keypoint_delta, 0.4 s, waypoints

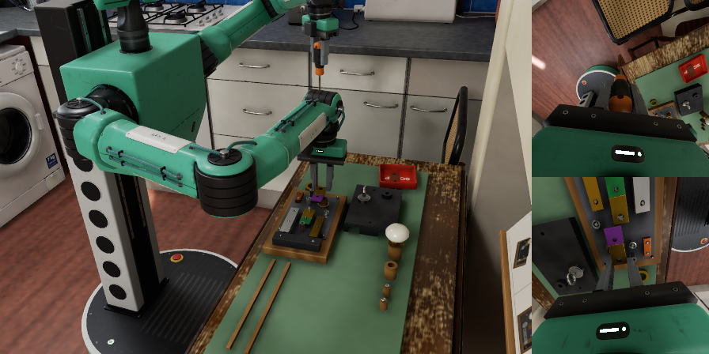R 107 642 1037, 1 100 1, -95 0 32, 24. L 136 447 1420, 0 100 -1, 55 -1 -83, 31. Base. Camera 1469, -2 51 86, 100 5 0

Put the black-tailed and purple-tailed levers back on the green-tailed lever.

R469500449474501506520501490 L500500500483500526517499474 B500500500
